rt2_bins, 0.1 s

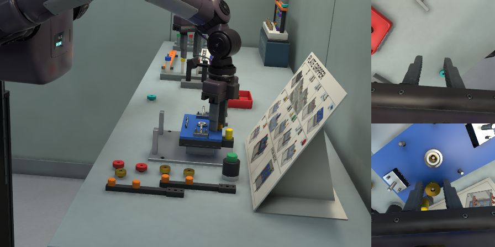R 569 -67 81, 0 0 -100, 38 93 0, 33. L 441 304 182, 0 0 -100, -74 -67 0, 36. Base. Camera 653 -1411 525, -12 94 -32, 99 14 6

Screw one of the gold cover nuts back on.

0 129 128 128 128 128 171 179 128 128 128 128 128 128 171 128 128 128
